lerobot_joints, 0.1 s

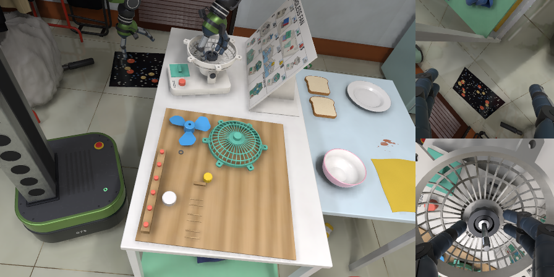R joints -16 47 28 -4 -111 -5, 627 -69 934, 6 2 -100, 93 36 7, 52, tips 0 -35 146, 12 34 147, -12 35 147. L joints 14 0 62 0 -80 1, 420 308 719, 37 11 -92, -89 -25 -39, 126, tips 0 75 145, 12 -74 147, -12 -74 147. Torso joints 776. Base. Camera 258 -885 1578, 28 55 -79, 94 -32 11
{"right_j1.pos": -16.1, "right_j2.pos": 46.6, "right_j3.pos": 28.3, "right_j4.pos": -3.5, "right_j5.pos": -110.8, "right_j6.pos": -5.4, "right_grip.pos": 42, "right_thumb_x.pos": 0.0, "right_thumb_y.pos": -35.0, "right_thumb_z.pos": 145.8, "right_index_x.pos": 11.5, "right_index_y.pos": 34.4, "right_index_z.pos": 146.8, "right_middle_x.pos": -11.5, "right_middle_y.pos": 34.6, "right_middle_z.pos": 147.2, "left_j1.pos": 14.1, "left_j2.pos": 0.4, "left_j3.pos": 62.4, "left_j4.pos": 0.3, "left_j5.pos": -80.0, "left_j6.pos": 1.4, "left_grip.pos": 100, "left_thumb_x.pos": 0.0, "left_thumb_y.pos": 75.1, "left_thumb_z.pos": 145.5, "left_index_x.pos": 11.5, "left_index_y.pos": -74.0, "left_index_z.pos": 146.6, "left_middle_x.pos": -11.5, "left_middle_y.pos": -74.0, "left_middle_z.pos": 146.6, "t1.pos": 776.2, "forward.pos": 0.0, "left.pos": 0.0, "turn_left.pos": 0.0}

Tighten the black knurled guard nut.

{"right_j1.pos": -19.6, "right_j2.pos": 41.9, "right_j3.pos": 36.9, "right_j4.pos": -23.3, "right_j5.pos": -108.3, "right_j6.pos": -36.8, "right_grip.pos": 42, "right_thumb_x.pos": 0.0, "right_thumb_y.pos": -34.4, "right_thumb_z.pos": 145.8, "right_index_x.pos": 11.5, "right_index_y.pos": 35.5, "right_index_z.pos": 146.9, "right_middle_x.pos": -11.5, "right_middle_y.pos": 35.0, "right_middle_z.pos": 147.2, "left_j1.pos": 14.1, "left_j2.pos": 0.4, "left_j3.pos": 62.5, "left_j4.pos": 0.3, "left_j5.pos": -80.0, "left_j6.pos": 1.5, "left_grip.pos": 100, "left_thumb_x.pos": 0.0, "left_thumb_y.pos": 75.2, "left_thumb_z.pos": 145.4, "left_index_x.pos": 11.5, "left_index_y.pos": -74.1, "left_index_z.pos": 146.5, "left_middle_x.pos": -11.5, "left_middle_y.pos": -74.1, "left_middle_z.pos": 146.5, "t1.pos": 776.2, "forward.pos": 0.0, "left.pos": -0.1, "turn_left.pos": 0.0}
